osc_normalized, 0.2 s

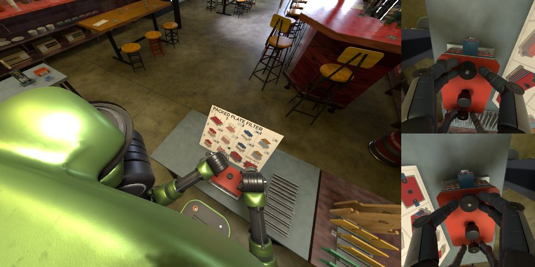R 360 -66 123, -6 0 -100, -100 0 6, 35, tips 0 -26 144, 12 26 147, -12 26 146. L 359 86 123, -6 0 -100, 100 0 -6, 36, tips 0 28 145, 12 -26 147, -12 -25 146. Base. Camera 92 37 881, 47 29 -84, 53 -85 0

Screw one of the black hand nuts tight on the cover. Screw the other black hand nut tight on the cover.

[-0.010, 0.014, -0.002, -0.002, -0.009, 0.000, 0.36, 0.000, 0.000, 0.000, 0.000, 0.000, 0.000, 0.000, 0.000, 0.000, -0.010, 0.015, -0.002, 0.000, 0.000, 0.000, 0.37, 0.000, -0.007, 0.003, 0.000, 0.006, 0.005, 0.000, 0.000, 0.000, 0.000, 0.000, 0.000]
